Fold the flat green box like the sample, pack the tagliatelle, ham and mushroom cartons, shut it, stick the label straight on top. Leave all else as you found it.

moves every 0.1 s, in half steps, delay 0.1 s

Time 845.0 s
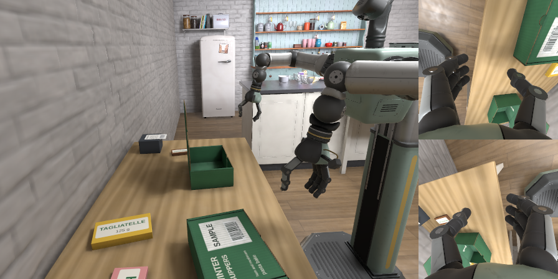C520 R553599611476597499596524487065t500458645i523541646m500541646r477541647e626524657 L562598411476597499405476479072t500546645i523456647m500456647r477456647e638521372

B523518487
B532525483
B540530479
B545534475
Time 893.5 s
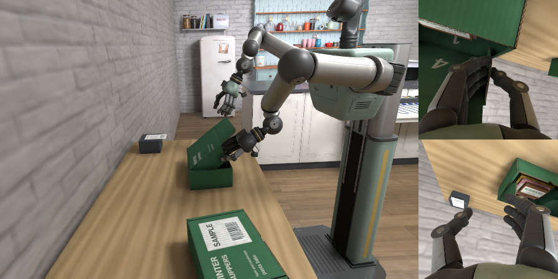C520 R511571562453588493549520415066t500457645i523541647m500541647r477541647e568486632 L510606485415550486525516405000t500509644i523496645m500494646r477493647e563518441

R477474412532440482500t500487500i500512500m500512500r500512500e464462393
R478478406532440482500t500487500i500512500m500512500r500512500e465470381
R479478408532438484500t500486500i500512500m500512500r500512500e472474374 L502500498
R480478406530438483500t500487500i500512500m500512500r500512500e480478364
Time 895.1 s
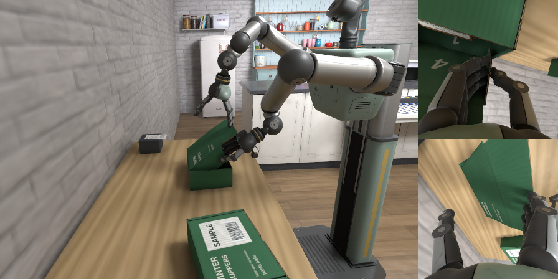C520 R504574513476597502595524480126t500424645i523577645m500574647r477574647e556484576 L510606484415550486525516405000t500509644i523496646m500494646r477493647e563518441

R492514509500500510500i500493503
R492514509500500508500i500490504 L512492502501500494500t500500499i500499500m500499500r500499500
R495508505499502506500i500487505 L532476502503500484500i500498500m500499500
Ri500484506 L548464503503500476500t500502499i500495500m500496500r500497499e517446487
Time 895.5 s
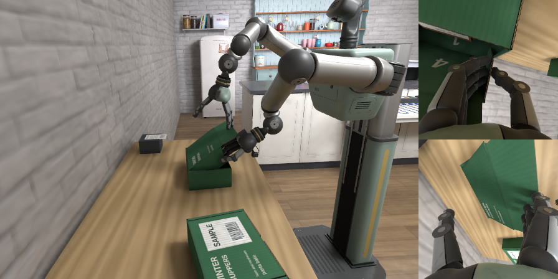C520 R502576514472596501594527479126t500424645i523582643m500574647r477574647e555485577 L512605484416553486526516405002t500512645i523495646m500493646r477490647e564515440

Ri500484506 L556460503503500474500t500507499i500490500m500491500r500492499e522438484
Ri500486505 L549464491500504471500t500511501i500487501m500488501r500487499
Ri500489504 L531478455488520469500t500513501i500486501m500487501r500483499
L517490424477534471500t500513501i500486501m500487501r500481499
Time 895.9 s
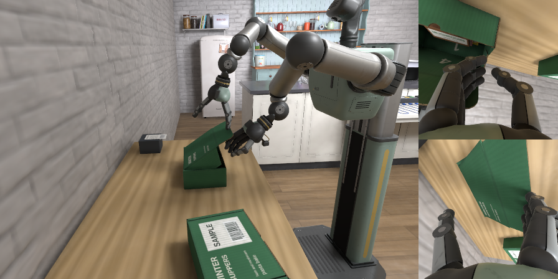C520 R502576514472596501594527478126t500424645i523571647m500574647r477574647e555485577 L522599483428568488525510404017t500519645i523484646m500484647r477482646e572505429

Ri500494502 L510494418476542475500t500513500i500487500m500487500r500480499
L498498438480548480500t500513500i500487500m500488500r500489501
Ri500496501 L486498456482554486500t500513500i500488500m500488500r500494501e583520419
R503504507i500498501 L475498460482560490500t500513500i500488500m500488500r500495501
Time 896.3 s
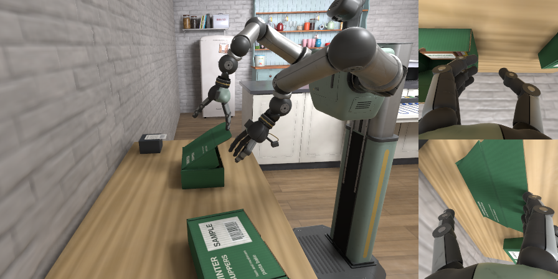C520 R502576514471596501593528479126t500425645i523569648m500574647r477574647e555485577 L523598467438579497493491401046t500533645i523469647m500469647r477463646e592508404

R509512506i500499501 L470498466483566493500t500513500i500488500m500488500r500493501
R513518505i500499500 L466502465483572493500t500513500i500488500m500488500r500490501
R513520505i500501500 L462502464481578492500t500513500i500488500m500488500r500489500
R515522505i500502499 L458500463481584492500t500511500i500489500m500489500r500490500
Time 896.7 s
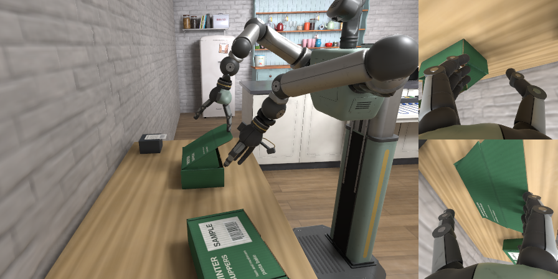C520 R504579514471596501593529479126t500425645i523569648m500574647r477574647e554486578 L516599458448584516445481419074t500547645i523455647m500455647r477454647e603512396

R517522505i500503499e498504498 L456500467481584492500r500493499
R517522505i500503499 L450502474478582496500m500496499e449494533
R515522505i500504499 L437502498474578509500e434500544
R513526505i500505498 L421506517471578521500e425494559
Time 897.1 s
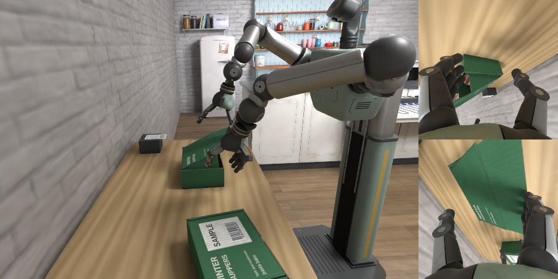C520 R507584515471596501593529479126t500425645i523571648m500574647r477574647e553487579 L505600452466589530408475469091t500555645i523446647m500446647r477446647e594511402

R511526504 L415508526472576527500e426496565
R511526504 L418510524472574529500e433508562
R511524504 L429516517472574527500e442518556
R514526503i500499500 L438522512472574527500e446526555
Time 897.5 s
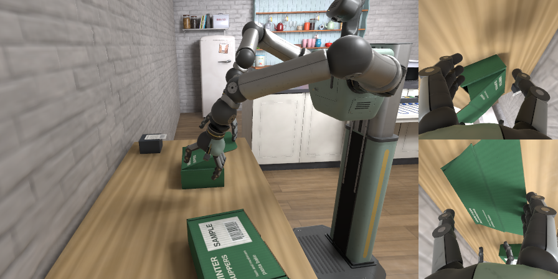C520 R509591515471596501593529478126t500425645i523575646m500574647r477574647e552490579 L485603457467589531418457537092t500556645i523446647m500446646r477446646e579512415

R514528503 L447528508470576529500e453532550
R512526502m500501499 L454530515472574529500e457530551
R510524502 L456522546475566524500e455526562
R509526504 L458516579478556520500e453526574
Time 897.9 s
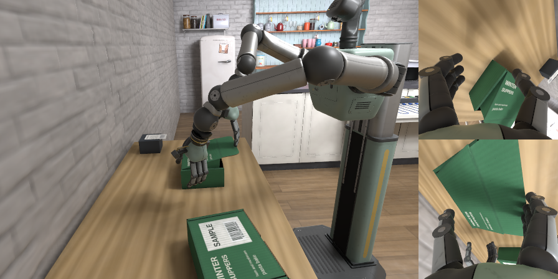C520 R512597515471596501593529478126t500425645i523573646m500573647r477574647e551493578 L474610461467589531460458581092t500556645i523446647m500446646r477446646e570517426

R507528505 L458510610480550518500
R505528505m500502499 L460506620482546519500
R505528503 L459504626482548519500e459526616
R506528501m500501500 L467510614485542515500e468538610
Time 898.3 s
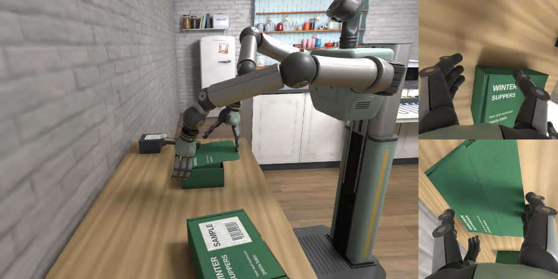C520 R513603516471596501593529478126t500425645i523573646m500575646r477574647e549496577 L464612487467589530499467595092t500556645i523446647m500446646r477446646e560521447

R506528501m500500501 L491524578490526510500
R506532501m500499501 L513540539495512505500
R504540499504498501500 L528550514
R497544493514498503500 L532548504
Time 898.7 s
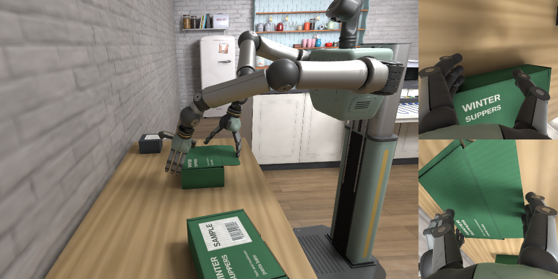C520 R514609516471596501593529479126t500425645i523573646m500575646r477575646e547501575 L463618498467589530513473595092t500556645i523446647m500446646r477445646e558526455

R485540485533500507500 L526536501r500502501
R484524480541504508500m500497501r500495502
R510496492519512508500r500493502 Lr500505502
R536474511495520507500m500499500r500492503 L510518502506496501500r500507502
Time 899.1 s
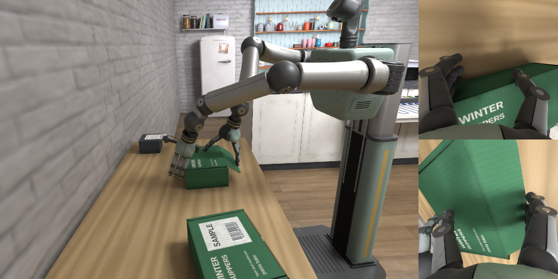C520 R512616514469592522593535485126t500425645i523573646m500574647r477578645e550506557 L466621498468590529514475596092t500556645i523446647m500446646r477441645e558527455

R544464525484522507500r500492503 Lr500507502
R548460526487524506500e499470536
R549454518495530505500m500501500r500495502e516458503 Lr500505501
R553448512503534505500r500499500e532446474
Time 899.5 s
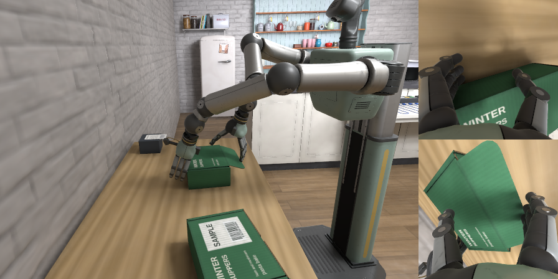C520 R521609519469593519587536467126t500424645i523573646m500573647r477571647e551498564 L466623498468590529514474595092t500556645i523446647m500446646r477447647e558528454

R553448512507534504500r500503499e540444463 Lr500502500
R544454513507530504500e533458470 Lr500501500
R525472509504518501500r500503499 Lr500499500
hold
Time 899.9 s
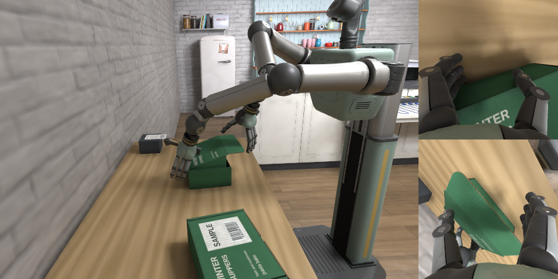C520 R532598521471591530576541449126t500425645i523573646m500574647r477573647e558489558 L467623498467590530513473595092t500556645i523446647m500446646r477449647e558528453

Lr500498500
R502500502
R499500506494500501500 L502498502r500498499
R487506524472498497500 L498498510502496500500
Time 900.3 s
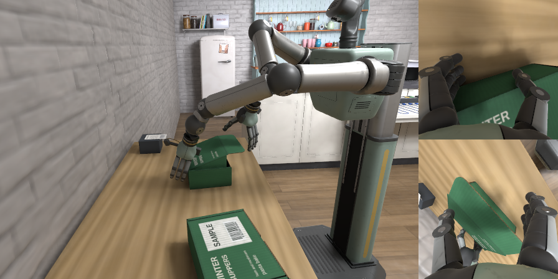C520 R531598522472591530576540449126t500425645i523573646m500574647r477574647e557489560 L467624498467590530513473595092t500556645i523446647m500446646r477447647e558528453

R474512538456496493500 L495498515
R469512535460498496500 L497498514500498502500
R467506520478498498500 L501498506500498502500
R468502498504498501500
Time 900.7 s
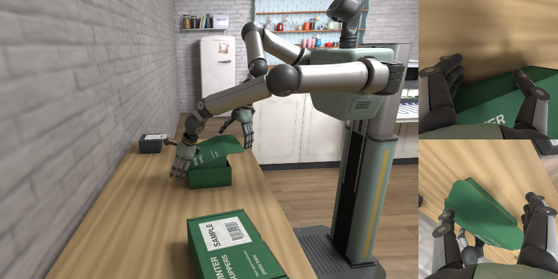C520 R525601527475597505577523441126t500425645i523573646m500574647r477574647e551490585 L466624501466589530511473596092t500556645i523446647m500446646r477446646e558528455

R467500483524500503500
R465498479529500506500
R463496482526502505500e514510407
R460496488517504505500r500494503
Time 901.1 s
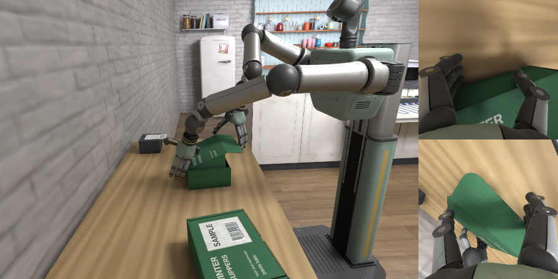C520 R518601525473595519579533447126t500425645i523573646m500574647r477579644e553492569 L465623499466589530512472595092t500556645i523446647m500446646r477445646e558529455

R457500491511504506500r500492504
R460506494r500491504 Lr500501501
R466508497494504499500r500491504
R478504508473504493500r500491504 Lr500502501
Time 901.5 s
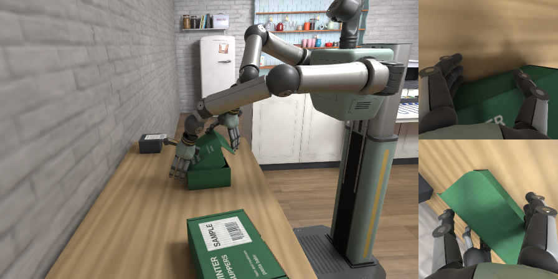C520 R510602523472593525578537450126t500424645i523573646m500574647r477577645e553495564 L465623499467589530512472595092t500556645i523446647m500446646r477444646e558529455

R484500517455504489500r500491503
R486500522446504493500t500505502r500491504 Lr500502500
R480506518450506496500t500509504r500489504
R474512509470508498500t500512505e490524569 Lr500502500
